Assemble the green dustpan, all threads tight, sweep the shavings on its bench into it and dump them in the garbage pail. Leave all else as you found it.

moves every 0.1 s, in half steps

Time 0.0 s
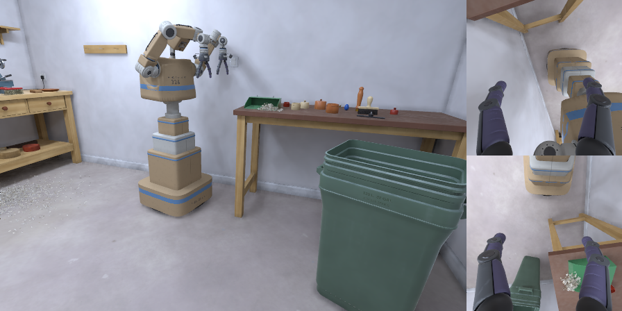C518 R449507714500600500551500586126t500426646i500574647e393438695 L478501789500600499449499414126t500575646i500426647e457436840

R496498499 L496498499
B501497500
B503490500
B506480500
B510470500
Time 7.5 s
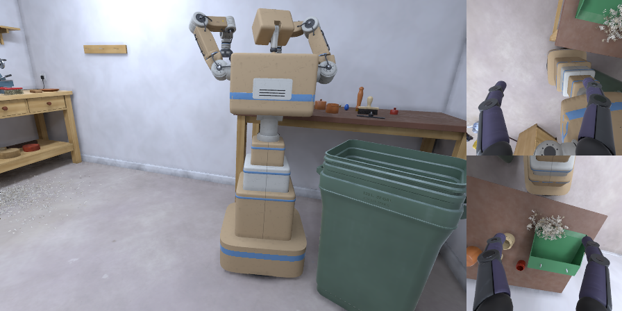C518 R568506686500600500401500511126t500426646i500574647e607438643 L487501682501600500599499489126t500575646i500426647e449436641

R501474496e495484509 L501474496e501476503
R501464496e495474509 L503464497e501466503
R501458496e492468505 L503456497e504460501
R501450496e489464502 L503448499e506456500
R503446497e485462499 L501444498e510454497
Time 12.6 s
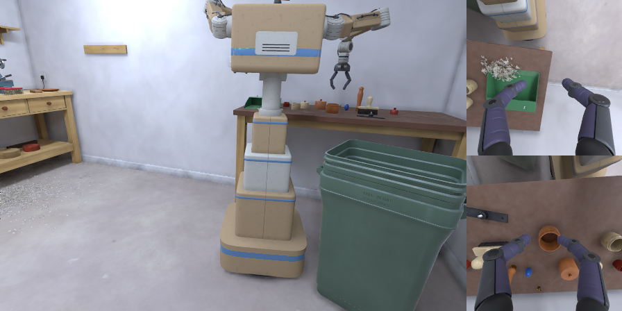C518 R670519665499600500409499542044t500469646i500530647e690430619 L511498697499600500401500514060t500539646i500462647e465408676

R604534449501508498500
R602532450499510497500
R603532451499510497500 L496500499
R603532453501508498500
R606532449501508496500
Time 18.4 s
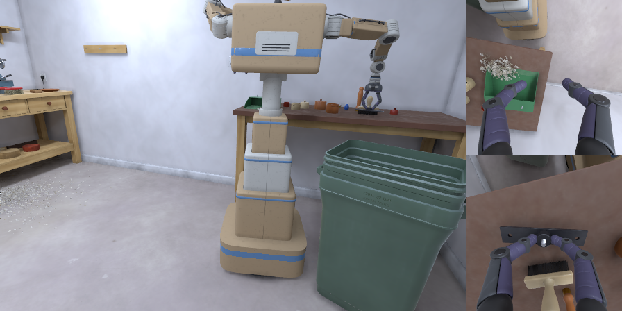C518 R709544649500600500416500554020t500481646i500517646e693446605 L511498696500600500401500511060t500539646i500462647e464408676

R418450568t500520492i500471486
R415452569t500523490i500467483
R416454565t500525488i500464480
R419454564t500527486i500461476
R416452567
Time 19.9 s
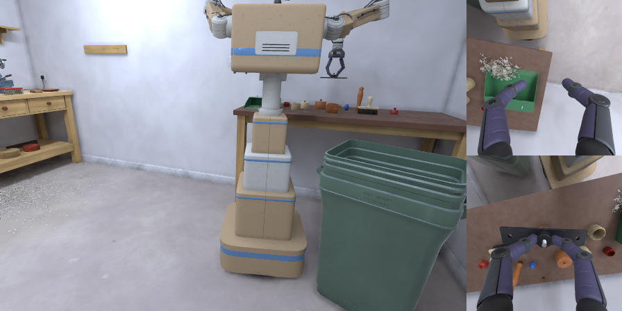C518 R654498661501600501416500554019t500482645i500517646e686417620 L511498696500600500401500511060t500539646i500462647e464408676

R485502477
R493510491
R497508497
hold
hold
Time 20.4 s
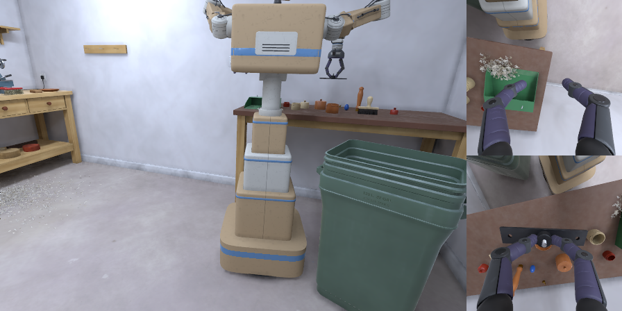C518 R652500659500600500416500554019t500482645i500517646e686418620 L511498697500600500401500511060t500539646i500462647e464408676

hold
B501499503
B503497513
B506495527
B508492540
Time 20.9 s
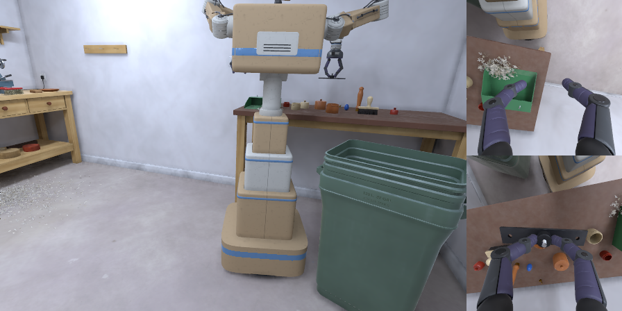C518 R651500664500600500414500550019t500482645i500517646e686418627 L509498696500600500400500507060t500539646i500462647e463408674

B511490552
B514488562
B515487568
B516485574
B516486573
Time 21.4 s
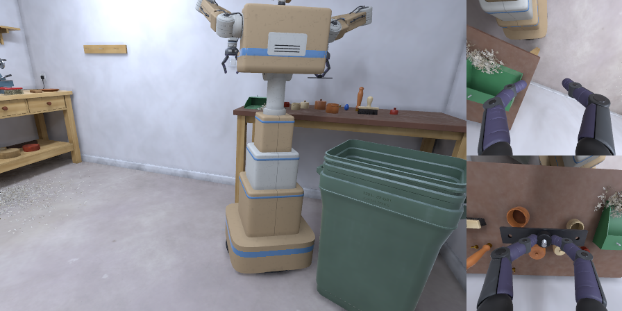C518 R641500693500600500404500529019t500482645i500517646e684418665 L495498691500600500401500483060t500539646i500462647e455408658

B516486572
B515487567
B513488560
B511490549
B508493536
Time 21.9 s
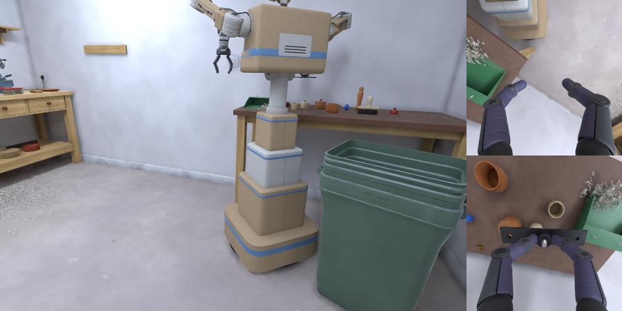C518 R623500719500600500400500505019t500482645i500517646e672418702 L482498682500600500408500460060t500539646i500462647e451408641

R500496494502502501500 B505496523
B502498510
hold
hold
hold
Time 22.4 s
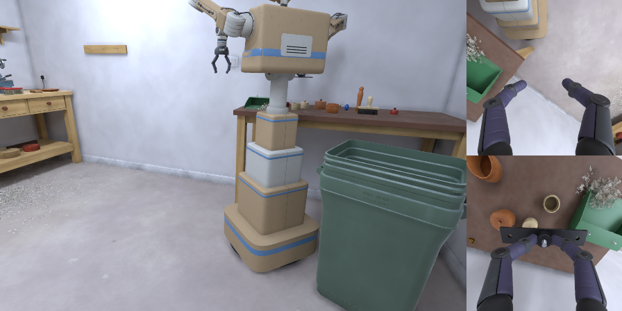C518 R620500723500600500400500502019t500482645i500517646e669418708 L480497680500600500410500457060t500539646i500462647e451408638

R498496499
hold
hold
hold
R476506506500504500500
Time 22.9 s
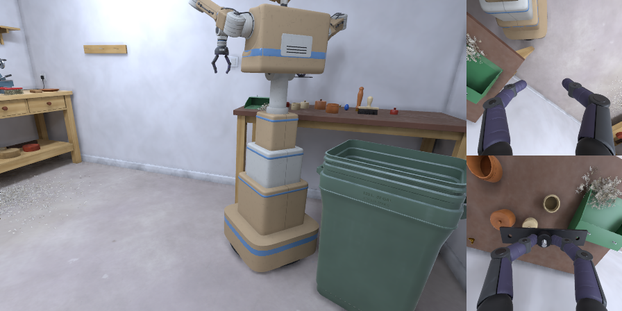C518 R619500723500600500400500502019t500482645i500517646e669418708 L480498680500600500410500457060t500539646i500462647e451408638

R451516518500506500500
R426526528500508500500
R412532536500512500500
R408534535499512502500
R408534536501512503500
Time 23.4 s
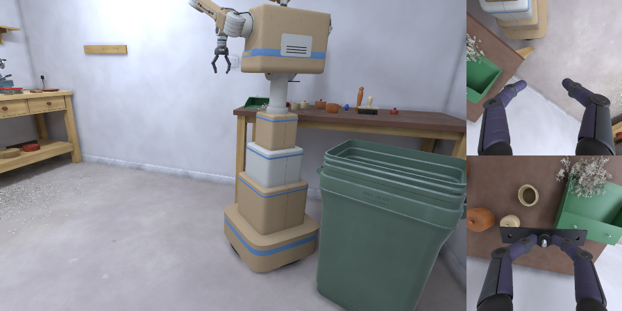C518 R598509732500600499401500511019t500482645i500517646e648416720 L480498680500600500410500457060t500539646i500462647e451408638

R408534536501512503500e400514534
R408534535501512503500
R408534536501512503500
R407536538501512503500
R410534537501512503500
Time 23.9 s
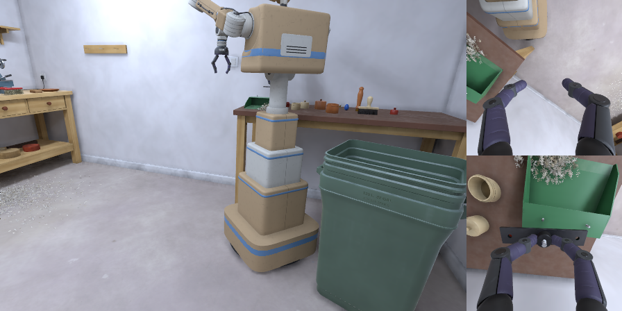C518 R573520742500600498403500523019t500482645i500517646e621423726 L480498680500600500410500457060t500539646i500462647e451408638

R415534533501512503500
R440534523502510501500
R472532511502508501500
R492524504
R501512498
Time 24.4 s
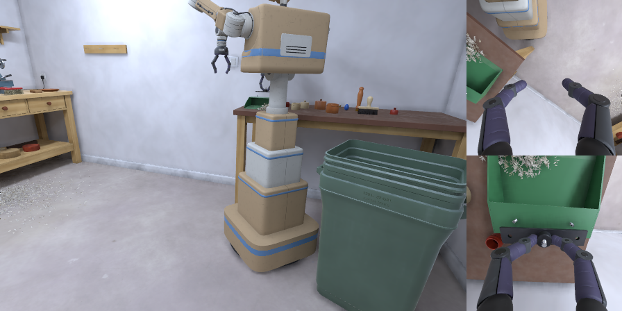C518 R562529747499600498404500529019t500482645i500517646e606432726 L480498680500600500410500457060t500539646i500462647e451408638

R503504497
R503498499
hold
hold
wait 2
R503496497
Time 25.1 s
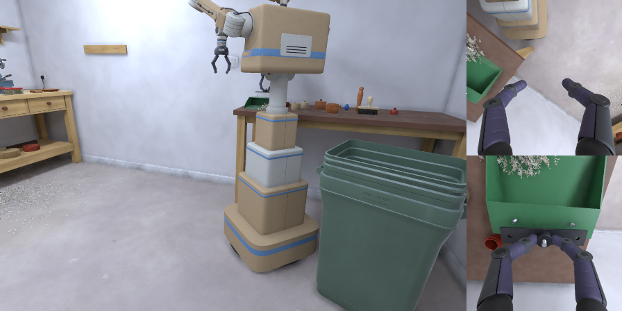C518 R562529747499600499404499529019t500482645i500517646e606433726 L480498680500600500410500457060t500539646i500462647e451408638

R505498498
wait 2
R501496496
hold
R500502489500502500500
R497512480497504501500
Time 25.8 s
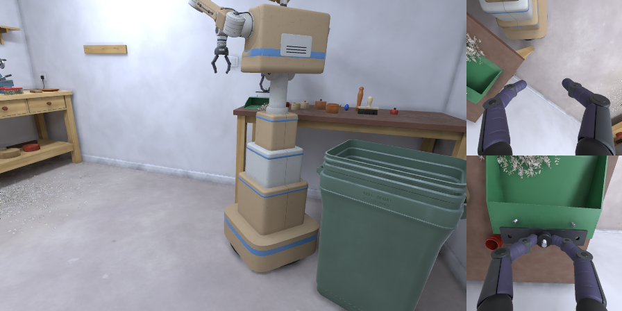C518 R562530746499600499405499530019t500482645i500517646e606433726 L480498680500600500410500457060t500539646i500462647e451408638

R496516477
R496512482499502502500
R498504489
R501500492
R500502494e489498496
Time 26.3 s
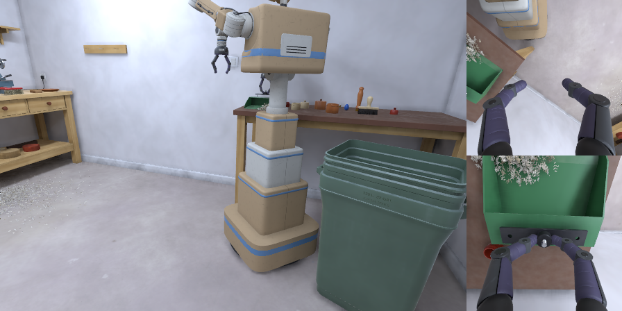C518 R561533743498600498405499532019t500482645i500517646e607435726 L480498680500600500410500457060t500539646i500462647e451408638

R501508496e488502498
R503510499e490512498
R503512499
R501514496
R501508498
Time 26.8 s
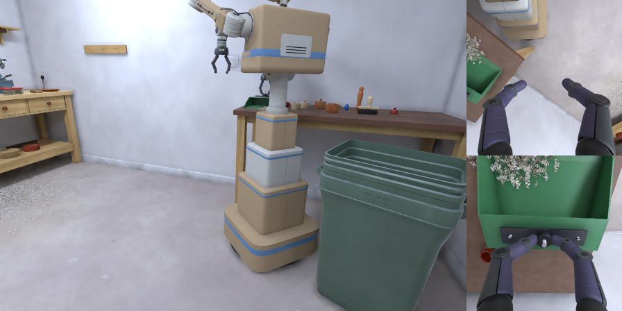C518 R561537743498600497405499532019t500482645i500517646e606437726 L480498680500600500410500457060t500539646i500462647e451408638

R503508497
hold
hold
hold
hold
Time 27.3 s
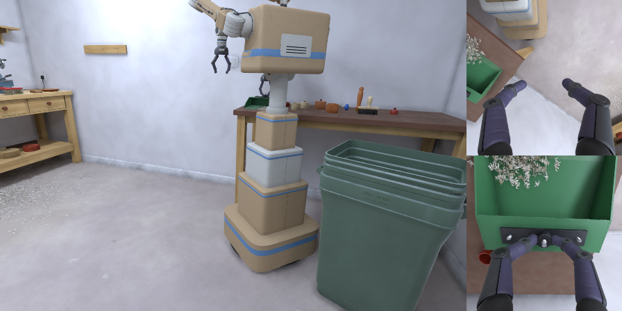C518 R561538743498600498405499532019t500482645i500517646e606438726 L480498680500600500410500457060t500539646i500462647e451408638

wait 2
Rt500514495i500478491
Rt500499500i500499500
Rt500498500i500502500
Rt500496500i500504500
Rt500495500i500506500
Rt500494500i500506500
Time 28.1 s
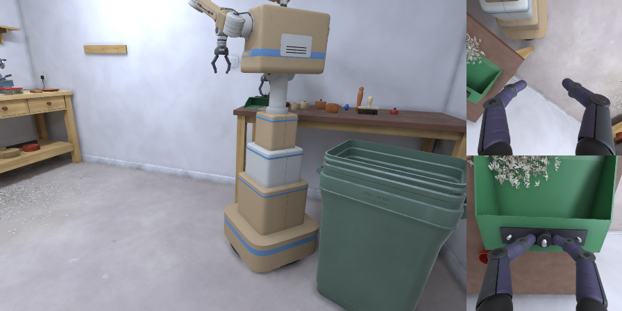C518 R561538743498600498405499532029t500477645i500522646e605438726 L480498680500600500410500457060t500539646i500462647e451408638

Rt500495501i500506500
Rt500496501i500505500
Rt500497501
Rt500500501i500498499
R501482498t500505499i500490498
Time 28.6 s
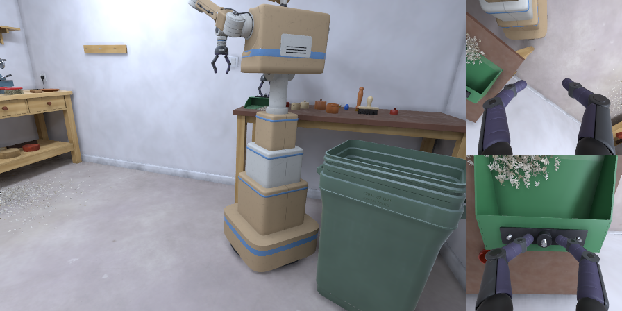C518 R561538743498600497405499532036t500474646i500526646e605438726 L480498680500600500410500457060t500539646i500462647e451408638

R501454498t500510497i500482495
R525446501503500499500t500513496i500481495
R567464503507498498500t500496501i500506502
R599486509510498497500i500513504
R615500512510498497500
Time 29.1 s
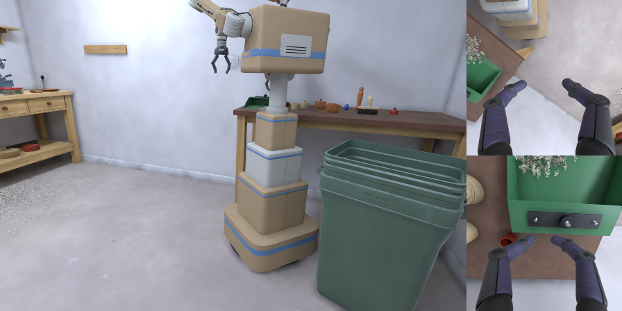C518 R576530745499600503405498531029t500476645i500521646e618431727 L480498680500600500410500457060t500539646i500462647e451408638

R617506513508500496500
R617508513508498496500e600518494
R615508512510498495500e598526487
R615508512510498495500e602532478
R617506511510498495500e596522469
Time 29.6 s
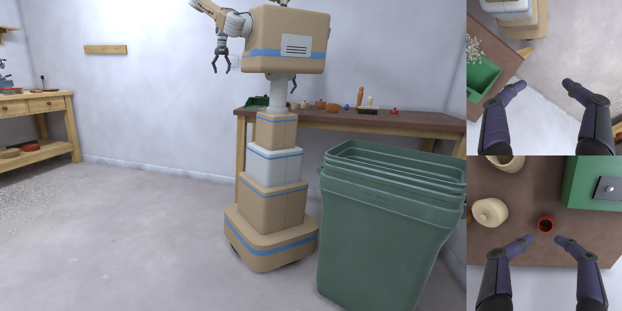C518 R608532750501599512404498529034t500474646i500525646e647435725 L480498680500600500410500457060t500539646i500462647e451408638

R616504509510500495500e591512461
R616502504510500495500e589524454
R614500503510498495500e586524446
R618498503510498495500
R614498502510500497500
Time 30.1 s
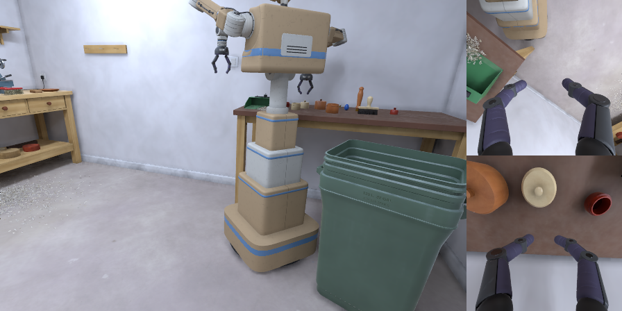C518 R640533753504598521404498527034t500474646i500525646e673440711 L480498680500600500410500457060t500539646i500462647e451408638

R617496500510500495500
R616496502512498496500
R616496502510498495500
R615496500510498495500
R613498499510498495500
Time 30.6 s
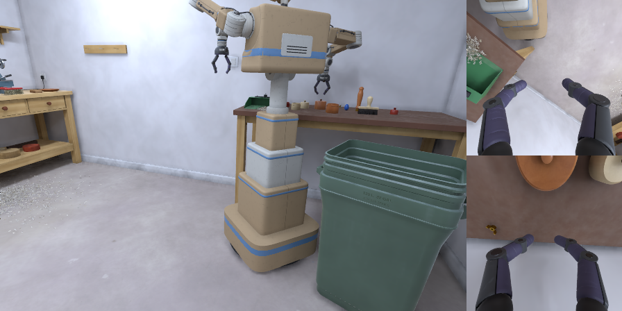C518 R672533754506595530403498526034t500474646i500525646e689446690 L480498680500600500410500457060t500539646i500462647e451408638

R613498501510498495500e523522444
R616496502510498495500
R615496500510500495500
R613502501513500494500
R604516500513498494500
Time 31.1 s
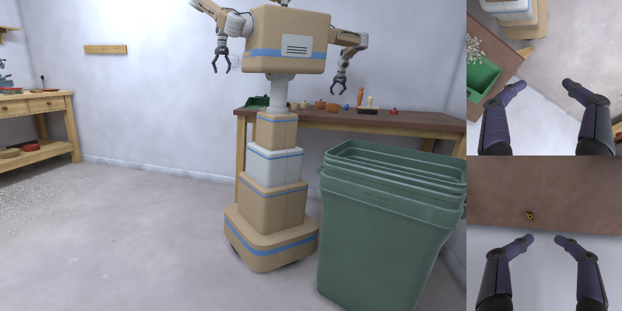C518 R704535756509592539403499525034t500474646i500525646e694450678 L480498680500600500410500457060t500539646i500462647e451409638

R581528500510498495500
R537536499508498496500
R507534498506500496500
R497522497
R497510497
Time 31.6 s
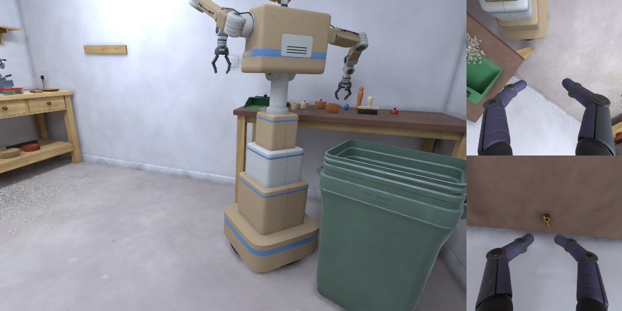C518 R712543756511589543403500524034t500474646i500525646e693450679 L480498680500600500410500457060t500539646i500462647e451409638

hold
R497496497
hold
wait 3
R495496496
hold
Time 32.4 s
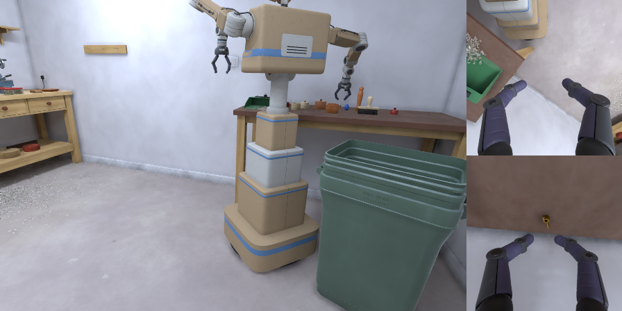C518 R711544756511589543403500524034t500474646i500525646e693450680 L480498680500600500410500457060t500539646i500462647e451409638

hold
R499494497
hold
R499498497500496500500
R500506500500484500500
R501516503500472500500e489492530
R500528506502464501500e481490551
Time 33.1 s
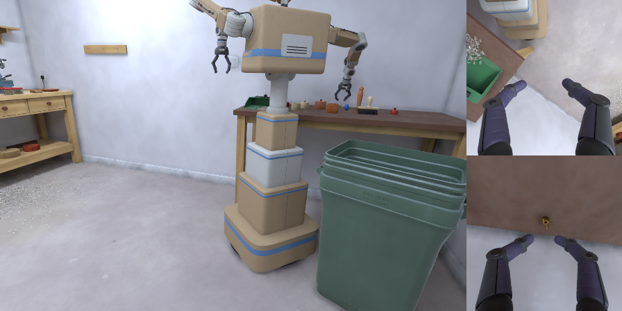C518 R711546757506590544401500513034t500474646i500525646e692450683 L480498680500600500410500457060t500539646i500462647e451408638

R502536505503462499500
R500534500502472501500
R496526499502486501500
R495520496502494501500
R495514496
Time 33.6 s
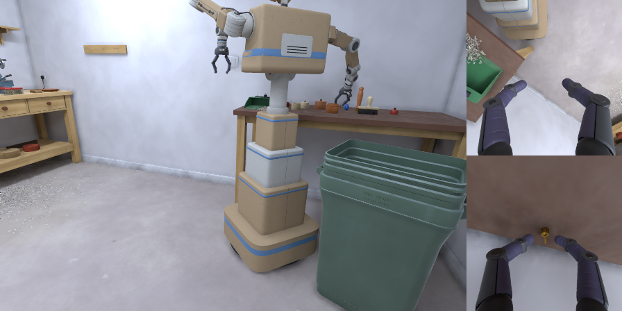C518 R712555758496589545400500492034t500474646i500525646e686452695 L480498680500600500410500457060t500539646i500462647e451408638

R498508495
R497502497
R498498499
Re501506496
hold
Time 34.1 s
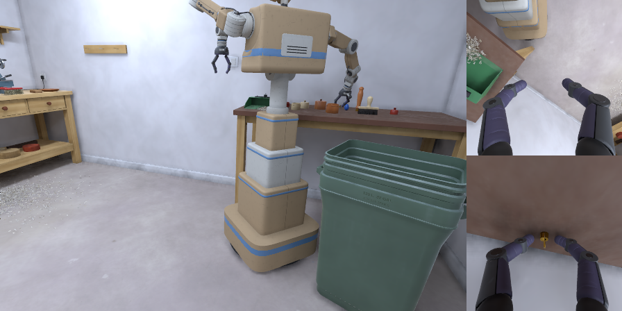C518 R711557758496589546400500492034t500475646i500525646e685455696 L480498680500600500410500457060t500539646i500462647e451408638

R500496496
hold
hold
R498496495t500504500i500495500
hold
R500496496t500504500
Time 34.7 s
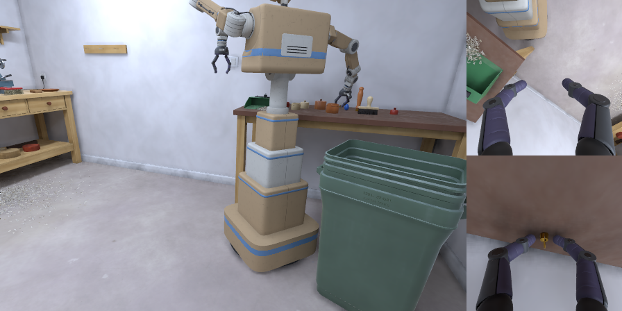C518 R711557758496589546400500492027t500478646i500522646e685454695 L480498680500600500410500457060t500539646i500462647e451408638

Rt500504500i500495500
Rt500504500i500496500
Rt500504500i500495500
Rt500504500i500495500
Rt500504500i500495500
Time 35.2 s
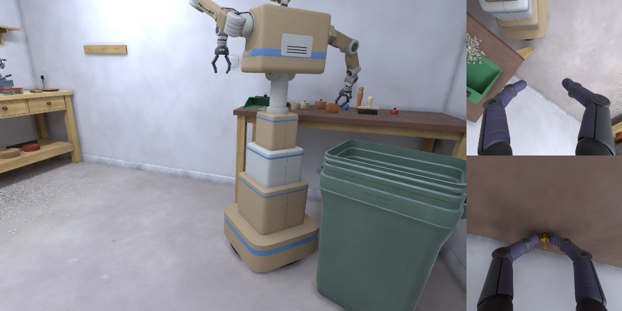C518 R712557758496589546400500492016t500483646i500516646e685454695 L480498680500600500410500457060t500539646i500462647e451408638

Rt500504500i500495500
Rt500504500i500495500
Rt500504500i500495500
R497492497t500502499i500497498 L503500499t500494500i500506500
R499466497499498497500t500506497i500491496 L520514509505508498500t500488500i500512500
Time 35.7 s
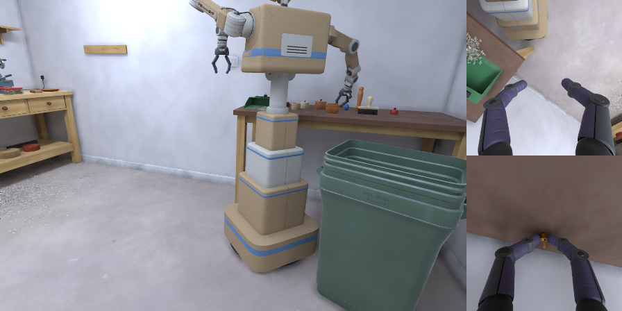C518 R711556758496589545400500491010t500485646i500512647e685454695 L481498681500600500410500457055t500536646i500464647e451409639

R501436498497492497500t500509496i500486494 L542530520510516497500t500488500i500512500
R499404497493480495500t500505498i500492497 L561544531514522497500t500496500i500504500
R492386497490468492500t500506498i500491496 L574554538518526496500t500492498i500512497
R468386495486458491500t500507497i500489495e511470483 L580560542521528495500t500496500i500505500
R442404496484454490500t500508497i500488495e499472504 L580558542521528495500t500491498i500513497
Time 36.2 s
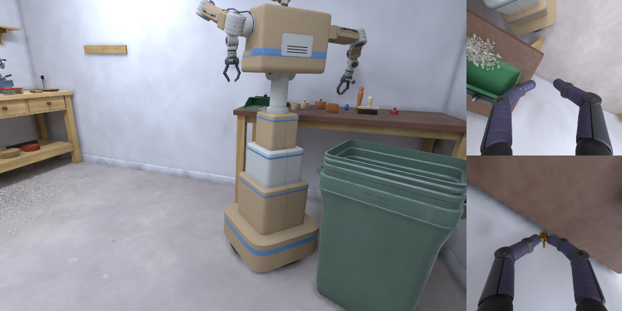C518 R707531758492592537406506466009t500486646i500511646e692445684 L499512692504599514402507479028t500523645i500478646e458417650

R413440494486456491500t500509496i500487494 L580558542522528498500t500500501i500499501
R388474493488458493500t500510496i500486494 L582560543524528498500e556548546
R379492492489460494500i500485494 L582558543524528498500e559550543
R377496493491460497500 L582560543523528500500e563552538
R377496493491462497500 L580560542523526502500
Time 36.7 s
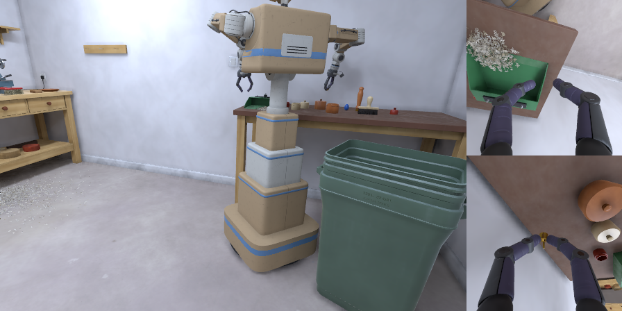C518 R677525756487596524427507432008t500486645i500511646e691443686 L522529705510595531401508507029t500523646i500477646e473430662

R379498492491462497500 L580558542523526502500
R378496491492460499500 L582558543525528503500
R378496491491460501500 L577558541525526503500e551584512
R378498491493462502500i500487494 L552550528520520503500e527588501
R377498493493462502500t500508497i500489495 L524542511516514504500e510570495
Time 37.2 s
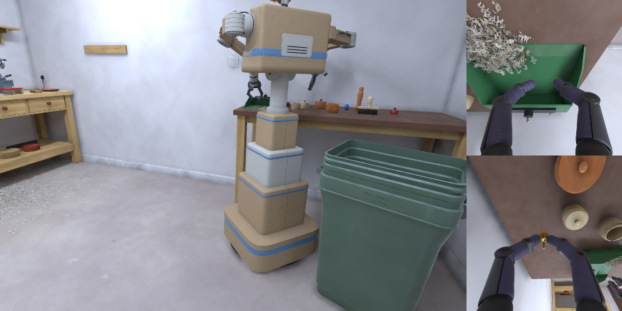C518 R645526754482598511456502410008t500486645i500511646e684445699 L540545716515588544404502529029t500523646i500477646e487450667

R378496491492460504500t500504498i500493497e446508565 L506528500510508502500e502544494
R378494491494460504500t500504499i500494498e438506565 L499516497506504500500e495526496
R379496492496462505500e436500564
R382498491495462507500e430496562 L499500497
R379496494495460507500e418490560
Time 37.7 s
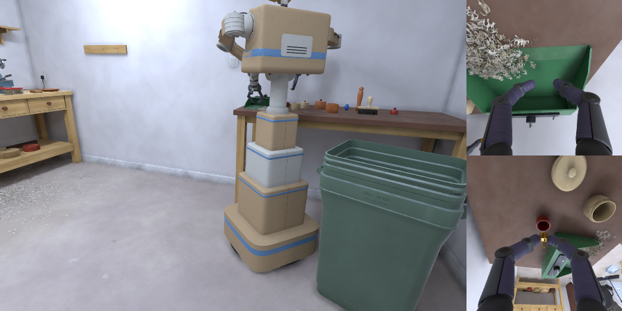C518 R611525751476597498492496400009t500486646i500512647e667446715 L541548716516587547405500532029t500523646i500477646e486456666

R381496493495462507500t500505498i500493497e413488551
R381494493497462509500e411494546
R382496491498462510500e408500541
R382498491498464510500
R382496491498464512500
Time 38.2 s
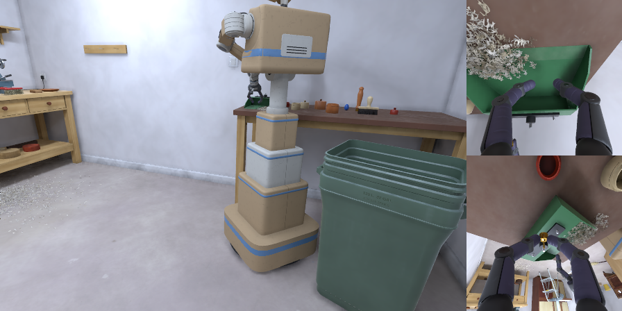C518 R578525749472595485528493404009t500486646i500512646e642445727 L541548716516587547405500532029t500523646i500477646e486456666

R382496491500464513500
R382498491500464513500
R380498490499462515500
R390502492501464515500
R427518495501472513500
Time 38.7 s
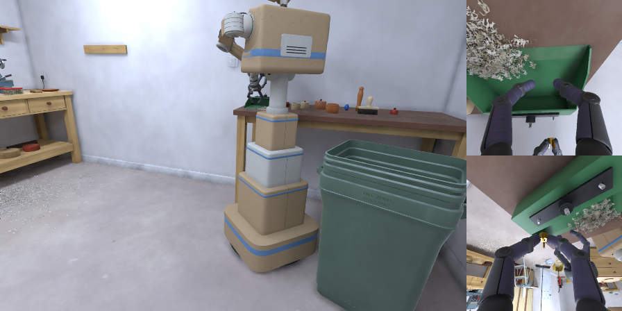C518 R547526747467590472560497420009t500486646i500512646e609445727 L540548716516587547405500532029t500523646i500477646e486456666

R465530496500482511500t500506498i500492497
R492526497502490507500t500504498i500494497
R501516496503494503500
R501506496
R500498496500500500500
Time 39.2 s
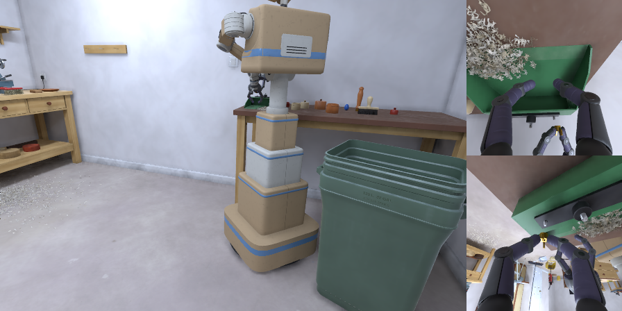C518 R545532747466589470566500425009t500486645i500512646e601449725 L541548716516587547405500532029t500523646i500477646e487456666

R500496494
hold
hold
hold
R503498492
R503498491
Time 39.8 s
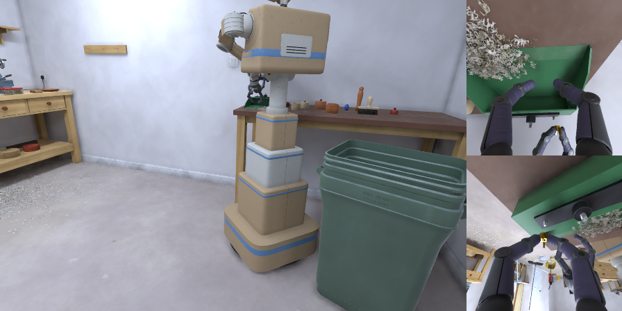C518 R545532747466589470566500425009t500486645i500512646e601450725 L541548716516587547405500532029t500523646i500477646e487456666

R503496491
hold
hold
R507508498496494499500
R512514502492488497500
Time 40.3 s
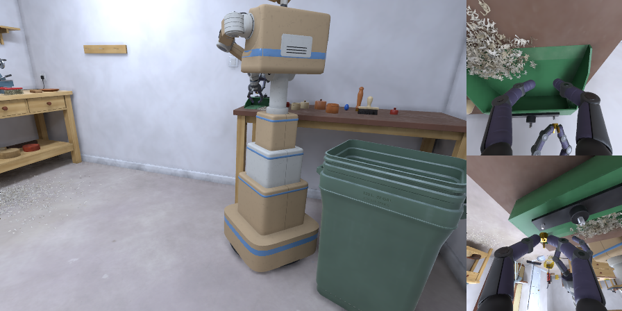C518 R547534747468589467568498427009t500486645i500512646e599450724 L541548716516587547405500532029t500523646i500477646e487456666

R508506503495488496500
R504498500499492497500
R504498495498496499500
R505500493 L501500496
R503504492 L501512496
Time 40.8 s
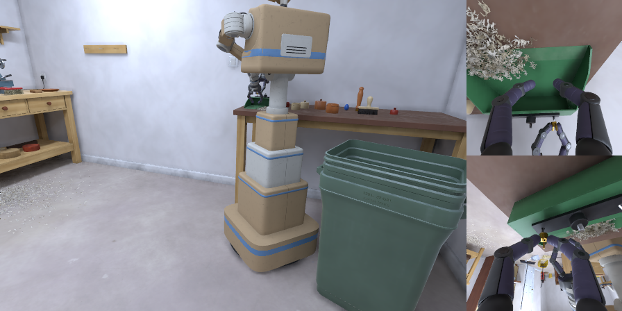C518 R547535748471588463572495431009t500486645i500512646e591453720 L541549716516587547405500532029t500523646i500477646e487456666

R502508494 L500524496e500530494
R500510494 L500530496e495538490
R500510494 L500532496
Rt500505499i500491497 L499526497
Ri500488496 L499516497
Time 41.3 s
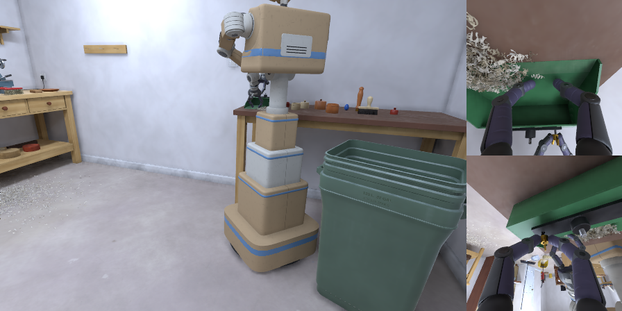C518 R547537748470588463572495431010t500487645i500513646e591456720 L541556716516587548405500532029t500523646i500477646e487464664

Rt500506498i500487495 L500508496
Rt500507497i500485494
Rt500509497i500484494 Li500499501
Rt500509497 Lt500501501
hold
hold
